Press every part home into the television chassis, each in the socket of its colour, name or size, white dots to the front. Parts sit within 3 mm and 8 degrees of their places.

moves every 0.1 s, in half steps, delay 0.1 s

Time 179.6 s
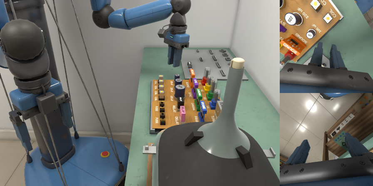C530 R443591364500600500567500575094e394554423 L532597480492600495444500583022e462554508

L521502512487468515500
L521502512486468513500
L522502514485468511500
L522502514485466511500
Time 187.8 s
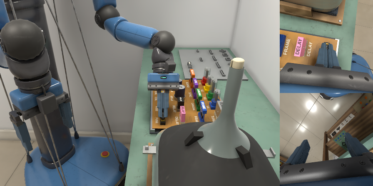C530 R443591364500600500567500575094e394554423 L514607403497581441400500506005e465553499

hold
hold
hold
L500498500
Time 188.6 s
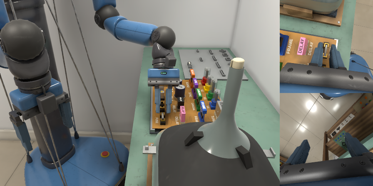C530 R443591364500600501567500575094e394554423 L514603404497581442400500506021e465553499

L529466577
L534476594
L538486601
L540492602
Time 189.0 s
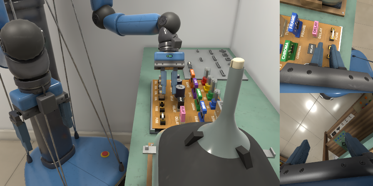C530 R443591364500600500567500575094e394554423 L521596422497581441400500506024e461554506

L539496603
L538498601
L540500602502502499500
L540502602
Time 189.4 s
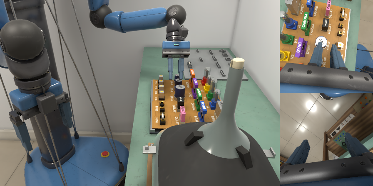C530 R443591364500600500567500575094e394554423 L529595444496581441400500506024e458554509

L539502603
L539504603
L541506604
L541506604
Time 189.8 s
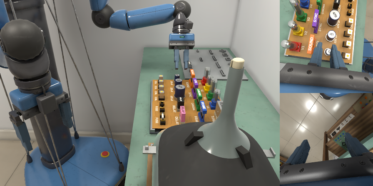C530 R443591364500600500567500575094e394554423 L538595467496581441400500507024e460554510

L540508602
L540510602
L541512604
L538516601
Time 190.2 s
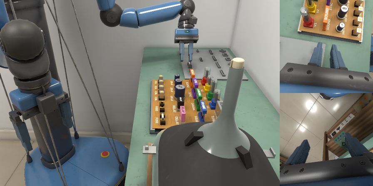C530 R443591364500600500567500575094e394554423 L547597490496581441400500507024e468553512

L536524593
L531528578
L522528552
L510524526
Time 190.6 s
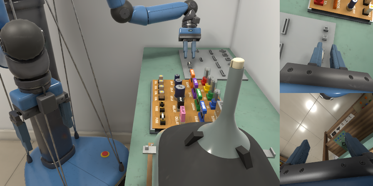C530 R443591364500600500567500575094e394554423 L554602508496581441400500507024e479551517

L502514510
L501504502
hold
hold
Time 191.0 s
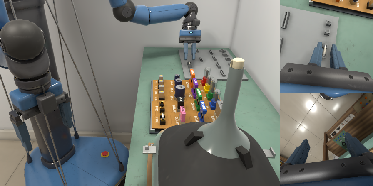C530 R443591364500600500567500575094e394554423 L554604510496581441400500507024e481550519

L502510499
L502518499501502502500
L501522497
L502520499
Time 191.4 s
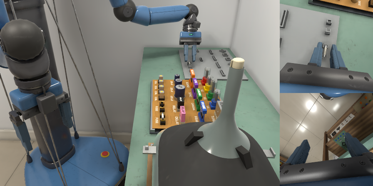C530 R443591364500600500567500575094e394554423 L555607510495581442400499507024e482550519

L500512500
hold
hold
L500498500500500500476
hold
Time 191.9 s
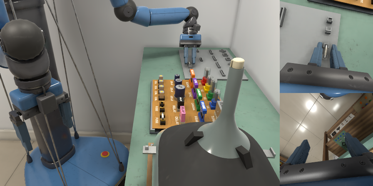C530 R443591364500600500567500575094e394554423 L555609510495581442400499507024e483549519

hold
hold
hold
hold
L500498500
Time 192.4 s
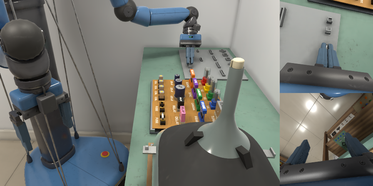C530 R443591364500600500567500575094e394554423 L555609510495581442400499508005e483549519

L500488500
L498476496
L488466475
L477462451
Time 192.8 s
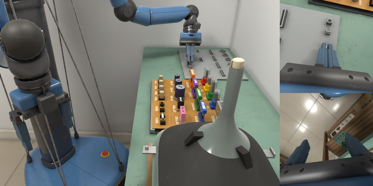C530 R443591364500600500567500575094e394554423 L555607510495581442400499507005e482550519

L467468427500500500500
L461474410
L457480401
L457486401
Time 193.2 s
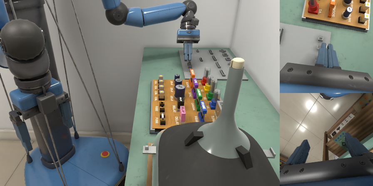C530 R443591364500600500567500575094e394554423 L548600495495582443400500507005e472552513

L458490403
L458492403497498499500
L457492401
L455494402
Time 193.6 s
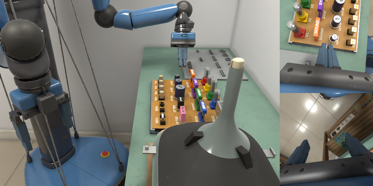C530 R443591364500600500567500575094e394554423 L539597473496582442400500507005e461554510

L457496401
L459498400
L457500401
L457502401
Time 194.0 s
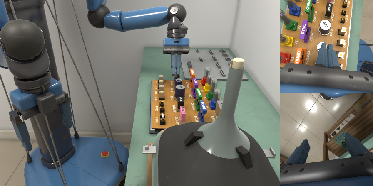C530 R443591364500600500567500575094e394554423 L530596454496582442400500507005e456554510

L457506401
L459510402
L464518413
L469526428
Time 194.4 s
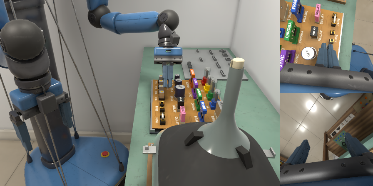C530 R443591364500600500567500575094e394554423 L520597432496582442400500507005e457554510

L482528456
L493526481
L500516496
L502506499
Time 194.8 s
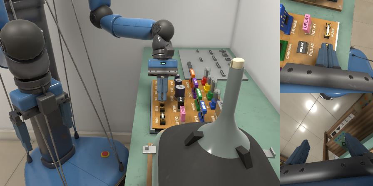C530 R443591364500600500567500575094e394554423 L515603419496581442400500507005e459554508

hold
hold
L500504500
L500508500
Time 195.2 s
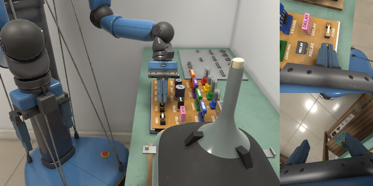C530 R443591364500600500567500575094e394554423 L515604419496581442400500507005e459554508

L499510503
L499510503
L497512503
L494516507
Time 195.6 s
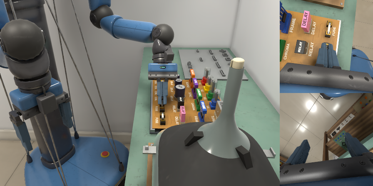C530 R443591364500600500567500575094e394554423 L515606419496581442400500506005e459554508

L493522508503500501500
L492528510
L492526510
hold
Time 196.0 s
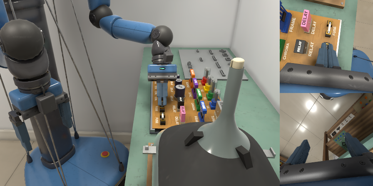C530 R442591364500600500567500575094e394554423 L515607419498580441400501506005e458554508

hold
L494518507
L495510504
L496504502
L498498501
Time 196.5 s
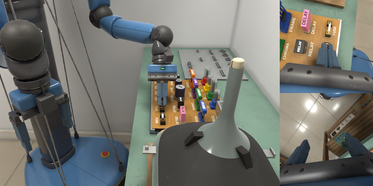C530 R443591364500600500567500575094e394554424 L515607419497581441400501506005e458554508

L498496501
hold
hold
L499496503500500500516
hold
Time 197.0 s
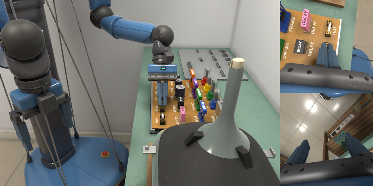C530 R443591364500600500567500575094e394554423 L515607419497582442400500506005e459554508

hold
hold
hold
hold
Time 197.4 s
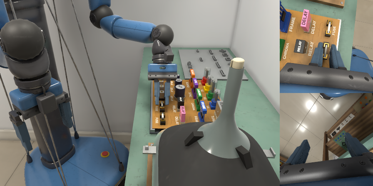C530 R443591364500600500567500575094e394554423 L515606419497581442400500506021e459554508

L500494500
L500484500
L501470511502500499500
L501458530504500500500
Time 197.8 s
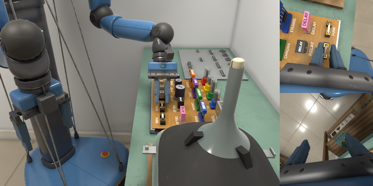C530 R443591364500600500567500575094e394554423 L515605419496582442400500506021e459554508

L503452554507500501540
L505452573511500499540
L504456586513500499540
L505460592515500500540
